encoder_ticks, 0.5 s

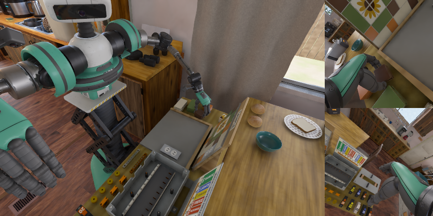R joints -5 94 48 103 93 -91 16, 408 -435 1291, 0 -1 -100, 100 0 0, 96, tips 15 -12 123, 21 106 124, 4 106 125, -13 107 122, -28 104 102. L joints 39 73 -62 99 63 -32 13, 479 347 840, -1 1 -100, -95 31 1, 49, tips 15 -14 125, 24 -78 125, 7 -78 125, -10 -40 66, -21 -39 59. Torso joints 323. Base. Camera 680 -458 1556, -39 64 -66, 85 53 2
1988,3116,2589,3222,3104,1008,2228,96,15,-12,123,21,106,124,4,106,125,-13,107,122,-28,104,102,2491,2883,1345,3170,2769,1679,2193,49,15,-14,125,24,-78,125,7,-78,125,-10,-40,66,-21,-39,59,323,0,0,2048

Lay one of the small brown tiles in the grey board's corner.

1987,3116,2589,3221,3104,1009,2227,96,15,-12,123,21,106,124,4,106,125,-13,107,122,-28,104,102,2500,2845,1363,3199,2652,1608,2345,32,16,-29,122,23,-71,124,7,-71,124,-10,-40,60,-20,-40,55,323,0,0,2048
